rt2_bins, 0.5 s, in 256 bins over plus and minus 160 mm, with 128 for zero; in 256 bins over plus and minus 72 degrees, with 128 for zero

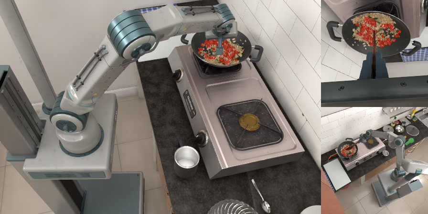R 597 331 350, 21 54 -82, -98 12 -17, 4. Base. Camera 353 -588 1100, 0 61 -79, 100 -1 -1

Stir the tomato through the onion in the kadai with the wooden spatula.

0 129 121 142 131 134 115 255 128 128 128
